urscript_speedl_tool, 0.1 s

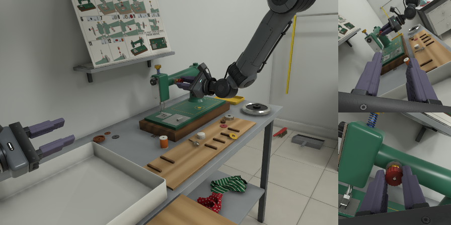R 36 251 980, -73 0 68, 56 -57 61, 25. L -260 223 492, 68 0 74, 53 69 -49, 38. Base. Camera 449, -3 36 93, 100 7 0

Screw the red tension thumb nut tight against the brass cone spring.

speedl(in_tool([0.000, 0.000, 0.000, 0.00, 0.00, 0.00]), a=5) # right
rq_move(146) # right
speedl(in_tool([0.000, 0.000, 0.000, 0.00, 0.00, 0.00]), a=5) # left
rq_move(152) # left
set_base([0.000, 0.000, 0.00])
